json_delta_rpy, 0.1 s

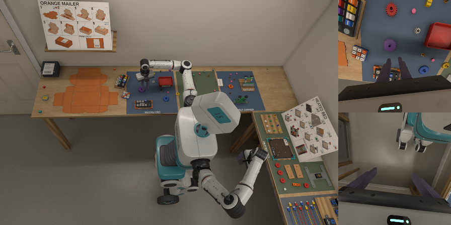R 303 -217 1064, 0 0 -100, 0 100 0, 128. L -241 534 878, 3 -7 -100, 95 32 0, 27. Base. Camera -298 -581 2394, 13 50 -86, 99 -9 10

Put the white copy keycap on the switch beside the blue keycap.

{"left": {"position": {"x": -0.8, "y": 12.7, "z": 0.0}, "rotation": {"roll": -0.4, "pitch": 0.0, "yaw": -9.6}}}
